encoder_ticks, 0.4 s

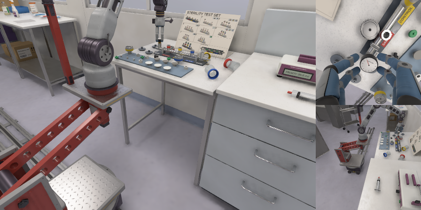R joints -5 31 90 1 59 150, 896 58 965, 0 1 -100, -82 -57 0, 41, tips 19 -29 146, 18 29 146, -18 29 146, -18 -29 146. Torso joints 354. Base. Camera -240 -769 1316, 67 50 -55, 60 -80 0
1987,2404,3067,2055,2720,3759,41,19,-29,146,18,29,146,-18,29,146,-18,-29,146,354,0,0,2048

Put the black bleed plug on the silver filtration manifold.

1982,2402,3063,2041,2732,3718,42,19,-29,147,18,29,146,-18,29,147,-18,-30,147,354,0,0,2048
